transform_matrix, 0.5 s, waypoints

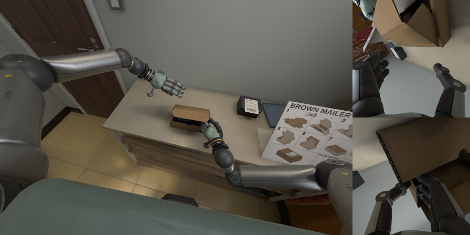R 571 -81 890, 95 29 -14, -24 93 28, 0, tips 0 -9 144, 23 5 147, 0 6 147, -23 8 146. L 651 110 980, 6 -78 -62, 51 56 -65, 102, tips 0 61 145, 23 -59 147, 0 -59 147, -23 -59 147. Base. Head 10 52. Camera 129 14 1445, 60 11 -79, 17 -99 0
right matrix: -0.213 -0.239 0.948 0.571 0.228 0.931 0.286 -0.081 -0.950 0.277 -0.144 0.890; gripper: 0.000; thumb: 0.000 -0.009 0.144; index: 0.023 0.005 0.147; middle: 0.000 0.006 0.147; ring: -0.023 0.008 0.146
left matrix: -0.855 0.514 0.062 0.651 0.279 0.559 -0.781 0.110 -0.436 -0.651 -0.622 0.980; gripper: 0.102; thumb: 0.000 0.061 0.145; index: 0.023 -0.059 0.147; middle: 0.000 -0.059 0.147; ring: -0.023 -0.059 0.147
base: 0.000 0.000 0.000
head: 0.173 0.909

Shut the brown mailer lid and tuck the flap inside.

right matrix: -0.215 -0.240 0.947 0.571 0.231 0.929 0.288 -0.082 -0.949 0.280 -0.144 0.889; thumb: 0.000 0.003 0.139; index: 0.023 -0.001 0.144; middle: 0.000 -0.004 0.142; ring: -0.023 -0.006 0.140
left matrix: -0.862 0.487 -0.138 0.671 0.402 0.492 -0.773 0.049 -0.308 -0.722 -0.619 0.921; gripper: 0.103; index: 0.023 -0.060 0.147; middle: 0.000 -0.060 0.147; ring: -0.023 -0.060 0.146
head: 0.171 0.911
